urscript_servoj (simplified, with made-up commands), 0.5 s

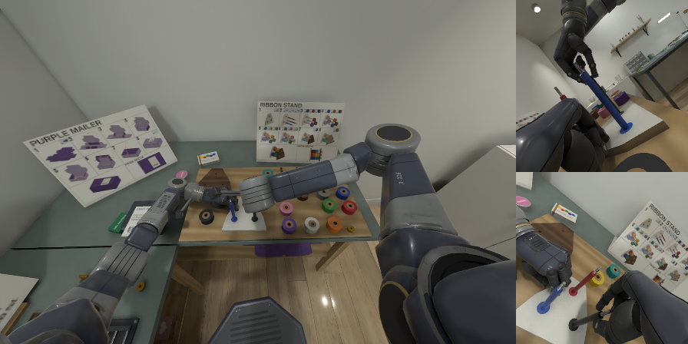R joints 21 89 -102 113 48 -89 106, 435 -45 138, 0 0 -100, 99 -17 0, 3, tips 12 33 124, 17 58 125, 7 43 70, -10 40 61, -21 39 55. L joints 19 46 -52 36 113 -92 -109, 485 26 27, -17 -63 -76, 20 73 -65, 0, tips 21 -44 80, 17 -51 125, 6 -44 75, -10 -40 66, -23 -38 59. Torso joints 582. Base. Camera 110 -10 643, 67 -10 -73, -15 -99 0
right: servoj([0.3630, 1.5483, -1.7849, 1.9676, 0.8382, -1.5502, 1.8562])
right: rq_move(247)
right: set_thumb([0.012, 0.033, 0.124])
right: set_index([0.017, 0.058, 0.125])
right: set_middle([0.007, 0.043, 0.070])
right: set_ring([-0.010, 0.040, 0.061])
right: set_little([-0.021, 0.039, 0.055])
left: servoj([0.3379, 0.8069, -0.9041, 0.6267, 1.9716, -1.5981, -1.8964])
left: rq_move(255)
left: set_thumb([0.021, -0.044, 0.080])
left: set_index([0.017, -0.051, 0.125])
left: set_middle([0.006, -0.044, 0.075])
left: set_ring([-0.010, -0.040, 0.066])
left: set_little([-0.023, -0.038, 0.059])
set_torso([0.582])
set_base([0.000, 0.000, 0.0000])

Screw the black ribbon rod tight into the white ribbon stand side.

right: servoj([0.6735, 1.7198, -1.9002, 1.9689, 1.1220, -0.6858, 0.7781])
right: rq_move(233)
right: set_thumb([0.015, 0.030, 0.125])
right: set_index([0.015, 0.064, 0.125])
right: set_middle([0.006, 0.043, 0.074])
right: set_ring([-0.010, 0.040, 0.065])
right: set_little([-0.022, 0.039, 0.058])
left: servoj([0.3273, 0.8041, -0.9081, 0.6089, 1.9624, -1.5882, -1.9060])
left: set_index([0.017, -0.049, 0.124])
left: set_ring([-0.010, -0.041, 0.066])
set_torso([0.579])
set_base([0.000, 0.000, -0.0003])
